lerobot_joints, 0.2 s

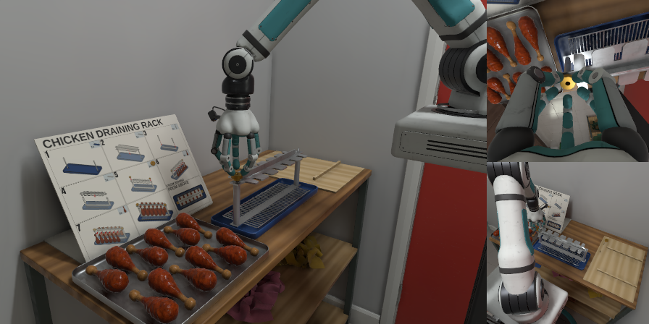R joints -35 35 103 0 43 -170, 499 312 956, 0 0 -100, -90 -44 0, 34, tips 0 -25 146, 23 -7 147, 15 20 146, -15 20 146, -24 -8 146. Torso joints 745. Base. Camera -10 964 1234, 57 -76 -30, -80 -60 2
{"j1.pos": -35.4, "j2.pos": 34.8, "j3.pos": 102.5, "j4.pos": -0.1, "j5.pos": 42.6, "j6.pos": -170.4, "grip.pos": 21, "thumb_x.pos": 0.0, "thumb_y.pos": -25.1, "thumb_z.pos": 146.3, "index_x.pos": 23.3, "index_y.pos": -7.3, "index_z.pos": 146.6, "middle_x.pos": 14.8, "middle_y.pos": 20.1, "middle_z.pos": 146.1, "ring_x.pos": -15.0, "ring_y.pos": 19.9, "ring_z.pos": 146.4, "little_x.pos": -24.2, "little_y.pos": -7.9, "little_z.pos": 146.0, "t1.pos": 745.1, "forward.pos": 0.0, "left.pos": 0.0, "turn_left.pos": 0.0}

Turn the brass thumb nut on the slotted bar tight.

{"j1.pos": -35.3, "j2.pos": 34.8, "j3.pos": 102.5, "j4.pos": -0.1, "j5.pos": 42.7, "j6.pos": -170.4, "grip.pos": 18, "thumb_x.pos": 0.0, "thumb_y.pos": -21.6, "thumb_z.pos": 146.3, "index_x.pos": 19.3, "index_y.pos": -6.3, "index_z.pos": 146.6, "middle_x.pos": 12.8, "middle_y.pos": 17.6, "middle_z.pos": 146.1, "ring_x.pos": -12.5, "ring_y.pos": 17.4, "ring_z.pos": 146.3, "little_x.pos": -20.7, "little_y.pos": -6.4, "little_z.pos": 146.1, "t1.pos": 745.2, "forward.pos": -0.1, "left.pos": 0.1, "turn_left.pos": 0.0}
